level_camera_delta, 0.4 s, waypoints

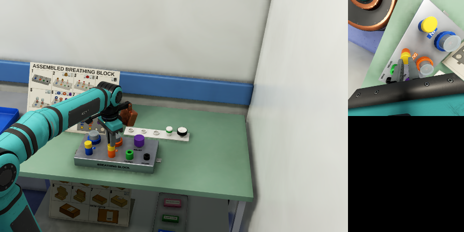R -202 927 1131, 0 100 0, -63 0 77, 13. Base. Camera 1845, 3 57 82, 100 -5 0

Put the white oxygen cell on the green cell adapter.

R554485547501499500528 B500500500
